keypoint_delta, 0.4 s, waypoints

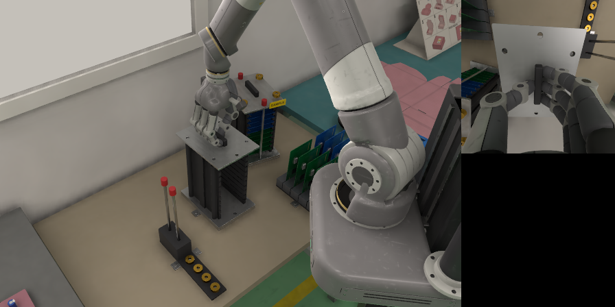R -28 784 982, -2 100 -3, -76 -4 -64, 8, tips 0 -17 175, 30 14 178, 0 15 178, -30 15 178. Base. Camera 1826, 1 66 75, 100 -1 0

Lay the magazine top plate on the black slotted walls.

R500501500494499494507499504t500521490i500487494m500488495r500489495 B500500500
